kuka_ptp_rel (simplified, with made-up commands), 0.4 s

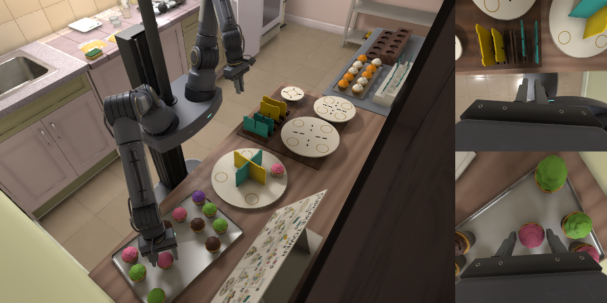R joints 32 45 -15 72 -5 41 -1, 485 -576 44, 13 -10 -99, -61 -79 0, 63. L joints -21 -1 7 132 -27 52 37, 305 138 223, 18 -2 -98, -12 -99 0, 13. Torso joints 590. Base. Camera 920 -751 988, -42 53 -73, 81 58 -4

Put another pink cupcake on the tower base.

R: PTP_REL {A1 0.21, A2 0.66, A3 0.04, A4 -0.20, A5 0.08, A6 -0.37, A7 0.03}
R: GRIP(58.7)
